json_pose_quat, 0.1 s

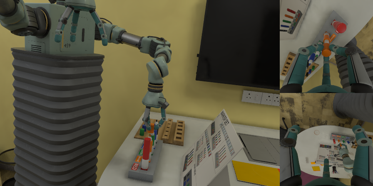R 377 -243 516, 0 0 -100, 0 100 0, 142, tips 0 -82 147, 71 41 147, -71 41 147. L 523 35 189, 0 0 -100, -7 -100 0, 18, tips 0 17 145, 14 -8 146, -15 -9 146. Base. Camera 957 -818 534, -50 84 -21, 85 52 9
{"right": {"position": [0.377, -0.243, 0.516], "rotation": [0.001, 0.000, -1.000, 0.000], "gripper": 0.142, "thumb": [0.000, -0.082, 0.147], "index": [0.071, 0.041, 0.147], "middle": [-0.071, 0.041, 0.147]}, "left": {"position": [0.523, 0.035, 0.189], "rotation": [0.000, -0.999, 0.035, -0.001], "gripper": 0.018, "thumb": [0.000, 0.017, 0.145], "index": [0.014, -0.008, 0.146], "middle": [-0.015, -0.009, 0.146]}, "base": [0.000, 0.000, 0.000]}

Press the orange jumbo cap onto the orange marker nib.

{"right": {"position": [0.377, -0.244, 0.516]}, "left": {"position": [0.523, 0.035, 0.188], "rotation": [0.002, -0.999, 0.035, 0.001], "gripper": 0.003, "thumb": [0.000, -0.007, 0.131], "index": [-0.016, 0.009, 0.122], "middle": [0.015, 0.009, 0.122]}}
